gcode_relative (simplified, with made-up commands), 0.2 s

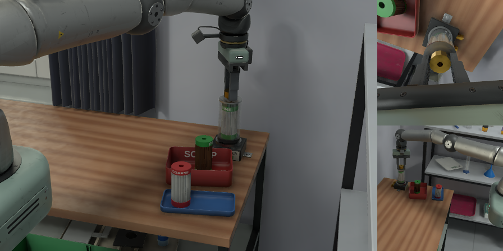R 742 -237 866, 0 0 -100, 89 46 0, 32. Base. Camera -535 -497 1336, 88 25 -40, 28 -96 2

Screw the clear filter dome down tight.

G91 G1 X0.0 Y-0.1 Z0.0 A0.3 B0.3 C-23.9 S0.0
